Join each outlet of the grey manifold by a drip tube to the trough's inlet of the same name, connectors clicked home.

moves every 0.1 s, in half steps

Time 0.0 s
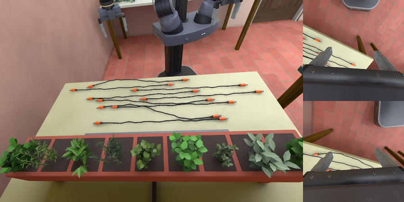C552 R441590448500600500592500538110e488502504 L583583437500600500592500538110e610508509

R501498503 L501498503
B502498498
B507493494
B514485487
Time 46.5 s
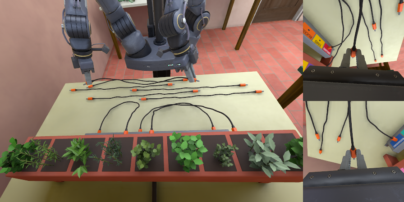C552 R419603364475596486549500413014e429503437 L535604358538591481545500590014e533504429

R482480459500474500500 L407488479500528500500
R480484458498474499500 L407494479500528500500
R478486457498474499500 L405496478499528502500
R478488457499474502500 L405496478499528502500
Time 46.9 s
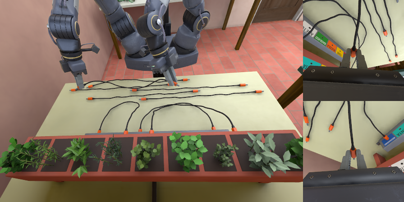C552 R413599354479596481567500426014e428504434 L511603353532591473565500576014e525507427

R480488458499474502500 L405494478499528502500
R480486458500474500500 L406494477499528502500
R480486458500474500500 L408494477499528502500
R478486457500474500500 L406496477500528500500
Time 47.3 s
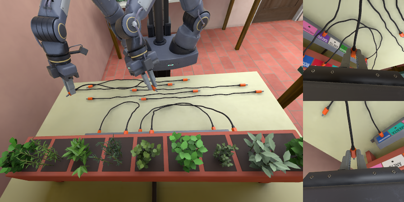C552 R408597344483596477581500441014e427506428 L490602347526591467579500561014e518511424

R480488458498474499500 L408498477500528500500
R479490455498474499500 L404502476499530502500
R481494450499474502500 L408510471497528501500
R482500446499474502500 L416522468497528501500
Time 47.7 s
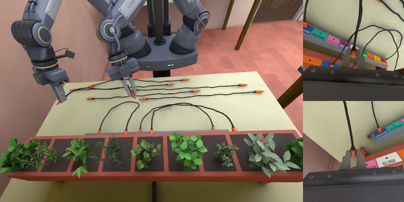C552 R403596333488596474591500458014e424510421 L470603341518591462590500543014e509519418

R486512443500474500500 L431544463500528500500
R490522443500474500500 L449562459500528500500
R496532445500474500500 L474576458499528502500
R499536448498472499500 L492584460499530502500
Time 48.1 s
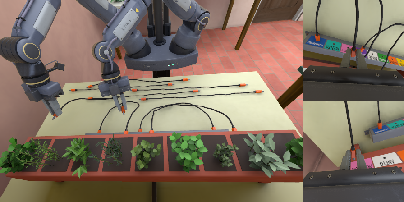C552 R401602320494596473597500477014e421517410 L460618331510591459597500522014e503530409

R501536453498474499500 L501584464499530502500
R501530458499474502500 L501578468499528502500
R502520467499476502500 L502562477500524500500
R501510475500480500500 L503546486500522500500
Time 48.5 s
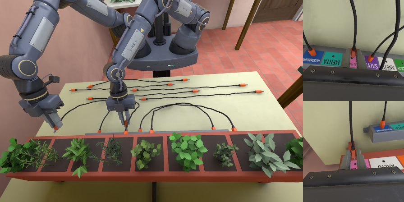C552 R401608311499596471600500496014e418526402 L460634325501591458600500502014e503539401

R501502487 L502522494
R503500497498496499500 L503504499
hold
hold
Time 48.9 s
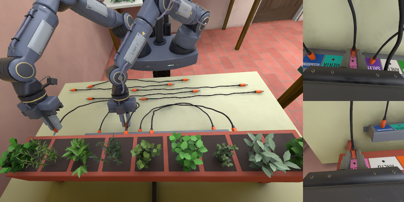C552 R401608310500596471600500499014e417528400 L460636324500591458600500499014e504540399

hold
hold
hold
R503496503 L504498501
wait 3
R501498492502500501500 L503498493500502500500
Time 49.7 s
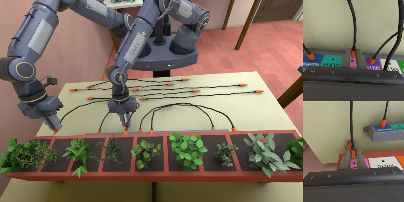C552 R401608310500596471600500499014e417528400 L460636324500591458600500499014e504540399

R501498481502498501500 L503498482
R500500477 L502500477
R501498481 L501500481
R502496484 L500498483
